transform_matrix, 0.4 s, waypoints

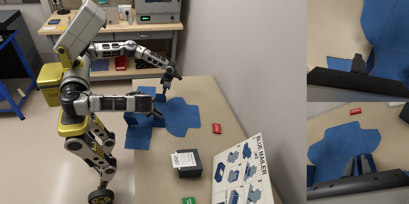R 477 -73 55, 72 -22 -66, -28 -96 1, 20. L 552 148 55, -16 5 -99, -28 -96 0, 0. Base. Camera 276 -885 945, 14 72 -68, 98 -19 0
right matrix: 0.633 -0.277 0.723 0.477 -0.175 -0.961 -0.215 -0.073 0.754 0.009 -0.657 0.055; gripper: 0.020
left matrix: 0.947 -0.276 -0.163 0.552 -0.272 -0.961 0.049 0.148 -0.171 -0.002 -0.985 0.055; gripper: 0.000
base: 0.000 0.000 0.000

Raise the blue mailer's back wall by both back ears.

right matrix: 0.630 -0.282 0.723 0.477 -0.184 -0.959 -0.214 -0.074 0.754 0.002 -0.657 0.059
left matrix: 0.947 -0.276 -0.164 0.552 -0.272 -0.961 0.049 0.148 -0.171 -0.002 -0.985 0.055
